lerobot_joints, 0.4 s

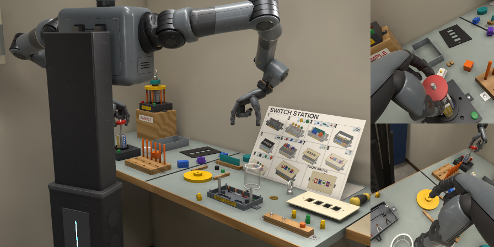R joints 52 99 -78 106 135 -70 -83, 352 -394 243, -31 -5 -95, 0 100 -5, 53, tips 17 -1 124, 28 94 125, 6 44 75, -13 40 66. L joints 28 79 -60 111 86 -26 6, 486 254 156, -20 -25 -95, -87 49 6, 22, tips 17 -20 123, 26 -73 124, 6 -45 65, -13 -42 58. Torso joints 895. Base. Camera -1152 -834 581, 89 41 -21, 42 -91 -1
{"right_j1.pos": 51.6, "right_j2.pos": 99.1, "right_j3.pos": -78.4, "right_j4.pos": 106.1, "right_j5.pos": 135.4, "right_j6.pos": -69.8, "right_j7.pos": -83.1, "right_grip.pos": 56, "right_thumb_x.pos": 16.9, "right_thumb_y.pos": -1.1, "right_thumb_z.pos": 123.7, "right_index_x.pos": 27.9, "right_index_y.pos": 93.8, "right_index_z.pos": 125.2, "right_middle_x.pos": 5.6, "right_middle_y.pos": 43.9, "right_middle_z.pos": 75.0, "right_ring_x.pos": -13.1, "right_ring_y.pos": 40.3, "right_ring_z.pos": 66.4, "left_j1.pos": 27.7, "left_j2.pos": 78.8, "left_j3.pos": -60.1, "left_j4.pos": 110.6, "left_j5.pos": 85.9, "left_j6.pos": -26.4, "left_j7.pos": 5.7, "left_grip.pos": 23, "left_thumb_x.pos": 17.0, "left_thumb_y.pos": -20.3, "left_thumb_z.pos": 123.2, "left_index_x.pos": 25.9, "left_index_y.pos": -72.9, "left_index_z.pos": 124.3, "left_middle_x.pos": 5.6, "left_middle_y.pos": -44.6, "left_middle_z.pos": 64.8, "left_ring_x.pos": -13.5, "left_ring_y.pos": -42.1, "left_ring_z.pos": 57.7, "t1.pos": 894.9, "forward.pos": 0.0, "left.pos": 0.0, "turn_left.pos": 0.0}

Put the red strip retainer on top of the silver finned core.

{"right_j1.pos": 51.6, "right_j2.pos": 99.3, "right_j3.pos": -78.4, "right_j4.pos": 106.2, "right_j5.pos": 135.4, "right_j6.pos": -69.8, "right_j7.pos": -83.2, "right_grip.pos": 56, "right_thumb_x.pos": 17.0, "right_thumb_y.pos": -1.3, "right_thumb_z.pos": 123.7, "right_index_x.pos": 27.7, "right_index_y.pos": 94.1, "right_index_z.pos": 125.2, "right_middle_x.pos": 5.6, "right_middle_y.pos": 44.0, "right_middle_z.pos": 75.0, "right_ring_x.pos": -13.2, "right_ring_y.pos": 40.3, "right_ring_z.pos": 66.5, "left_j1.pos": 27.9, "left_j2.pos": 75.0, "left_j3.pos": -63.3, "left_j4.pos": 106.1, "left_j5.pos": 84.8, "left_j6.pos": -23.9, "left_j7.pos": 3.9, "left_grip.pos": 2, "left_thumb_x.pos": 17.7, "left_thumb_y.pos": -35.3, "left_thumb_z.pos": 121.0, "left_index_x.pos": 24.4, "left_index_y.pos": -59.2, "left_index_z.pos": 122.2, "left_middle_x.pos": 5.6, "left_middle_y.pos": -44.6, "left_middle_z.pos": 63.8, "left_ring_x.pos": -13.6, "left_ring_y.pos": -42.3, "left_ring_z.pos": 57.6, "t1.pos": 894.5, "forward.pos": 0.0, "left.pos": 0.0, "turn_left.pos": 0.0}
